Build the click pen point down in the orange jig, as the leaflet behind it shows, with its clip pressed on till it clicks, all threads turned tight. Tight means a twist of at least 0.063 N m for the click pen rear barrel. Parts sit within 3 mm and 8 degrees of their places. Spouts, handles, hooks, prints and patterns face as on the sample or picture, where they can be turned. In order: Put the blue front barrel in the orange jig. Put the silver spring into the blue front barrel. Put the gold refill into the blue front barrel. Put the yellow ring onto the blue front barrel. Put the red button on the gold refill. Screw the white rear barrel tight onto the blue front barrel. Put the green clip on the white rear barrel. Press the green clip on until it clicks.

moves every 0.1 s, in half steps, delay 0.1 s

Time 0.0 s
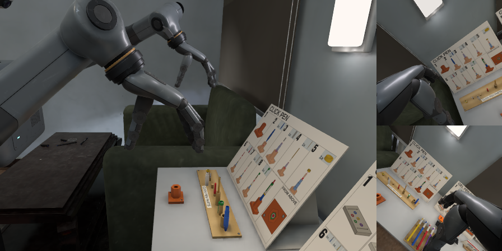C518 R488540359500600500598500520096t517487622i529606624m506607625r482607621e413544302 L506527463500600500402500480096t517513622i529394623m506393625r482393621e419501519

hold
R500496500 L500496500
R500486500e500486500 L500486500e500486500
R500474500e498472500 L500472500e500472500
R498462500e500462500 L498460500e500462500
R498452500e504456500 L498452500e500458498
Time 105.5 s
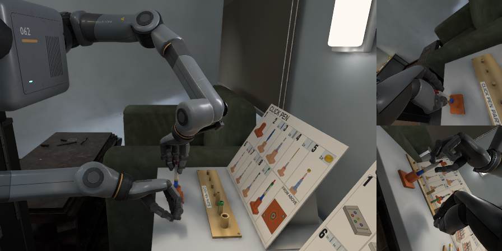C518 R491600389556582487574458552000t517541623i524552625m506550624r487551621e364561356 L493586426500600501561500421016t519470623i525436625m506439623r487458558e469486461

L501500504498384500500m500499501r500501505
L501498504500384500500t499500500
L500498500500386502500r500500502
Ri500497499 L500498500498384500500e493492596
L498498500500384500500r500500501
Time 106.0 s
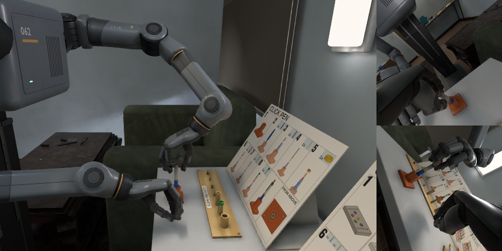C518 R491600389556582487574458552000t517541623i524552624m506550624r487551621e364561356 L493586426500600501599500517024t517473623i525433625m506433625r487460566e470493480

L498498500500386500500
L498498500498386500500
L498498500498384498500
L498500498500382498500
L498500498500384500500
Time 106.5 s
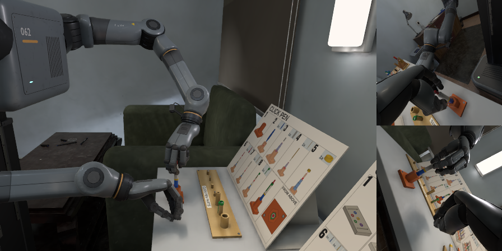C518 R491600389556582487574458552000t517541623i524552624m506550624r487551621e364561356 L493586427500600501530499595024t517473623i525433625m506433625r487460567e463487506

L497498496500384500500
L497498496500386498500e507434465
L499498496500384498500e514456454
L500500500500382498500e513504478
L499502504502386500500e516544482
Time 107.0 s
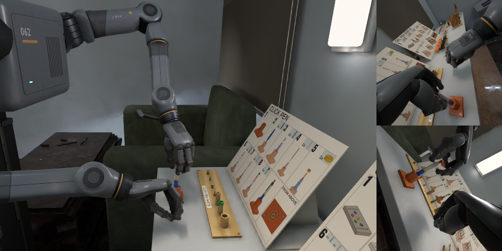C518 R491600389556582487574458552000t517541623i524552624m506550624r487551621e364561356 L493586425499600499429500570024t517473623i525433625m506433625r487460567e462473504

L497504506504386501500
L497502505504386501500e528540438
L496500499504384499500
L497498496504386499500e521548432
L498498498504386499500
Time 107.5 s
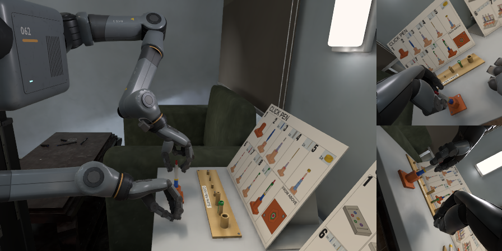C518 R491600389556582487574458552000t517541623i524552624m506550624r487551621e364560356 L493586427500600499405499469024t517473623i525433625m506433625r487460567e467485493

L498498500504392499500e509546446
L496500499502432502500
hold
hold
hold
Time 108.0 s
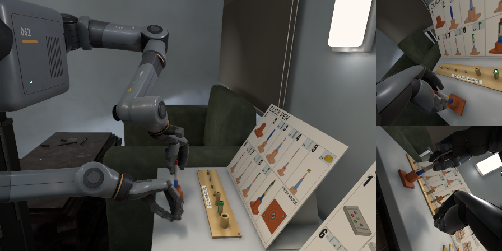C518 R491601389556582487574458552000t517541623i524552624m506550624r487551621e364561356 L492586426500600500450500413024t517473623i525433625m506433625r487460567e469494483

L500498500500504500500t500498500i500503500m500503500
L500498500500506500500t500496500i499505500m500505500
L500500500500506500500t500496500i499506500m500505500
L500500500500506500500t500496500i499506500m500505500
L500500500500506500500t500496500i499506500m500505500
